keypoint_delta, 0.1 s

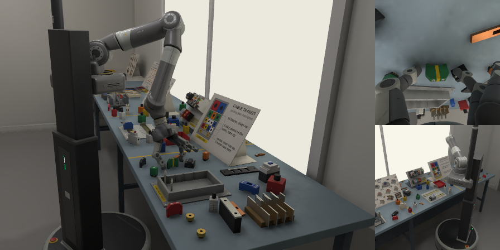R -51 577 1335, 31 93 -19, 77 -13 62, 76, tips 0 -51 175, 30 124 157, 0 49 178, -30 124 157. Base. Camera 608, 1 29 96, 100 -3 0

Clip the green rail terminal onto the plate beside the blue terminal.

R500500500503499502496501497t500504500i500499500m500496500r500500500 B500500500
